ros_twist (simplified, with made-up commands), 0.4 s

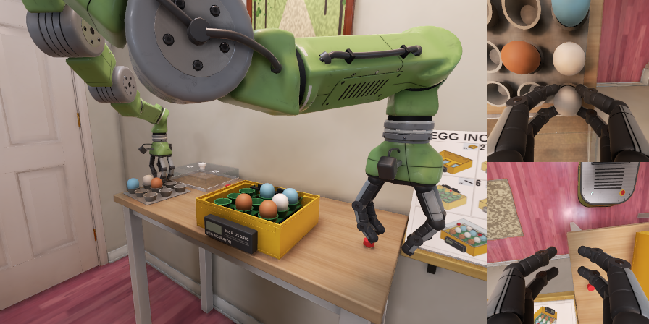R 396 -337 126, 0 0 -100, 0 100 0, 31, tips 18 -24 147, 18 23 147, -18 24 147, -18 -24 147. L 467 525 42, -1 0 -100, -5 100 0, 23, tips 19 19 146, 18 -21 146, -18 -19 146, -18 19 146. Base. Camera -21 -409 320, 71 67 -21, 69 -73 0

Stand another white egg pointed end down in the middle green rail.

right_twist: {linear: {x: 0.000, y: 0.001, z: 0.000}, angular: {x: 0.00, y: 0.00, z: 0.00}}
right_gripper: {position: 0.031}
right_thumb: {thumb_x: 0.000, thumb_y: 0.000, thumb_z: 0.000}
right_index: {index_x: 0.000, index_y: 0.000, index_z: 0.000}
right_middle: {middle_x: 0.000, middle_y: 0.000, middle_z: 0.000}
right_ring: {ring_x: 0.000, ring_y: 0.000, ring_z: 0.000}
left_twist: {linear: {x: -0.001, y: -0.033, z: 0.144}, angular: {x: 0.00, y: 0.00, z: 0.00}}
left_gripper: {position: 0.008}
left_thumb: {thumb_x: -0.002, thumb_y: -0.003, thumb_z: -0.001}
left_index: {index_x: 0.000, index_y: 0.005, index_z: -0.002}
left_middle: {middle_x: 0.000, middle_y: 0.003, middle_z: -0.002}
left_ring: {ring_x: 0.000, ring_y: -0.004, ring_z: -0.002}
cmd_vel: {linear: {x: 0.000, y: 0.000}, angular: {z: 0.000}}
